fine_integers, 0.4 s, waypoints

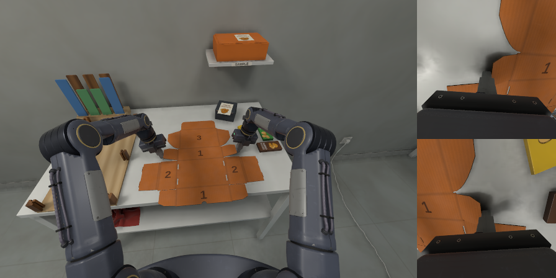R 639 -150 21, -2 23 -97, 9 -97 -23, 0. L 601 233 21, 2 -23 -97, 10 -97 23, 0. Base. Head 0 45. Camera 56 0 689, 70 0 -71, 0 -100 0
63916,-14981,2110,-29040,-1410,135,0,60097,23277,2124,29034,1473,110,0,0,0,0,0,7869

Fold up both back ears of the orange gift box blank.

63531,-11241,5005,-27699,-1336,243,0,60409,19569,5012,27691,1393,296,35,-1,-4,1,18,7870
